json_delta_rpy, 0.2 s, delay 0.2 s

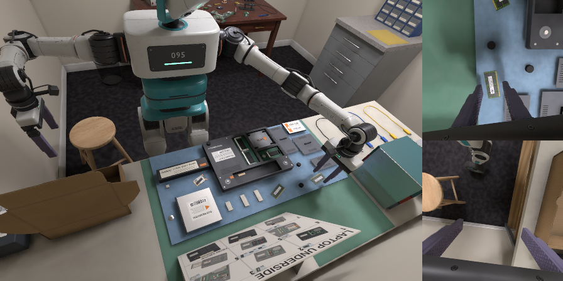R 230 -480 977, 0 0 -100, 100 9 0, 128. L 573 503 904, 0 0 -100, -97 -23 0, 44. Base. Camera 850 -126 1631, -58 25 -77, 28 95 9

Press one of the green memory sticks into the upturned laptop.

{"left": {"position": {"x": -0.3, "y": 0.2, "z": -5.4}}}
